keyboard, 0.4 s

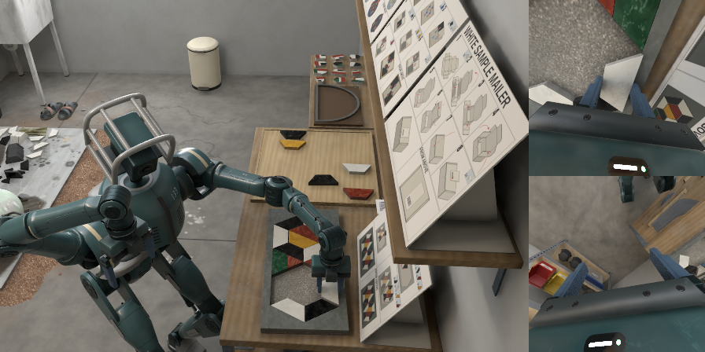R -347 970 894, 0 100 0, 61 0 79, 110. L 162 1252 1056, 1 100 0, 100 -1 -5, 48. Base. Camera 2130, -2 61 79, 100 3 0

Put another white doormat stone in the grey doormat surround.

L> z17
